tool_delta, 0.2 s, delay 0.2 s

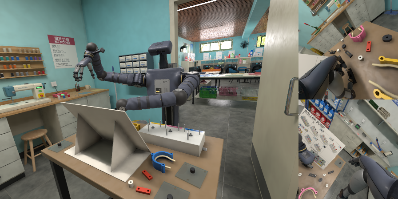R -411 58 900, 0 100 0, -39 0 -92, 96, tips 15 -12 123, 21 106 124, 4 106 125, -13 107 122, -28 104 102. L -242 398 774, 1 100 0, 89 -1 -46, 29, tips 16 -16 107, 16 -78 108, 6 -43 74, -10 -40 66, -22 -39 60. Base. Camera 415, -2 25 97, 100 7 0

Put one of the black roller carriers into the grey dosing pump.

R500500500 L500500504500500500495t501496500i500504500m500500500r500500500l500500500 B500500500
